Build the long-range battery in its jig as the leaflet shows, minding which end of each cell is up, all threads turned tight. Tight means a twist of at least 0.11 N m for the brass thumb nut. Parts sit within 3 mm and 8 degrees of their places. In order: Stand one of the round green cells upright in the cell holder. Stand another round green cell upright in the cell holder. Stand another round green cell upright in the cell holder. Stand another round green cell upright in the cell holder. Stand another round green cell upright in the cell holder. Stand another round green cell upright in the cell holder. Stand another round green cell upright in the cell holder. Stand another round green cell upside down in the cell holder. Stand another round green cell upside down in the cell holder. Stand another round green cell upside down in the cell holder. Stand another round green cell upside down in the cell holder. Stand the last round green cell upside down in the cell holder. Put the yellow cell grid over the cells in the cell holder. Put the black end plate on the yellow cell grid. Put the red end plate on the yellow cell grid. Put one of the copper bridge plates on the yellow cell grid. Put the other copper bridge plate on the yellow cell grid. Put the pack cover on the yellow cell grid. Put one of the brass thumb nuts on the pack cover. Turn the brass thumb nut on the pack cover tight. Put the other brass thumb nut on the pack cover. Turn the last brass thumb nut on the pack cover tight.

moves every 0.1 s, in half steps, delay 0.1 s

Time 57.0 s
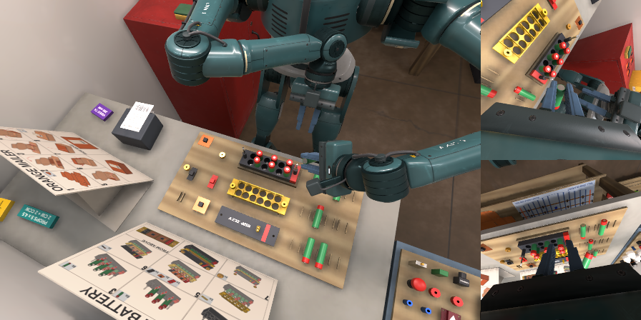C564 R532642338483589457593500462023e468579345 L525633314451567556515444581017e623589306

L461476530480532579500
L461492530477528580500
L463512530476522579500
L467544525477516567500e501574517
L477570521481510550500
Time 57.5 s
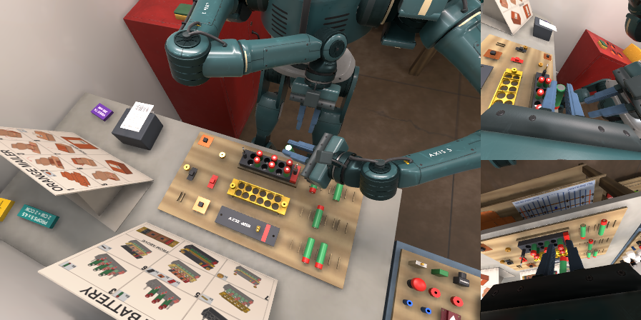C564 R532642338483589457593500462023e468579345 L515634322428536560560488579017e626606310

L488572512489504529500
L496554506494502511500
L498530501
hold
L500500500500500500500
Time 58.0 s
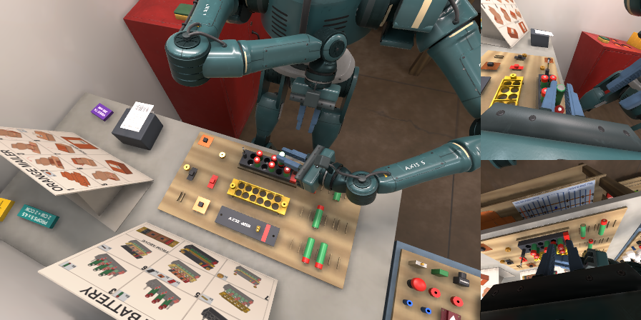C564 R532642338483589457593500462023e468580345 L513645323425529560563501578017e624615313

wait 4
L502502499
L502504499
L502508499
L500510500
L500514500
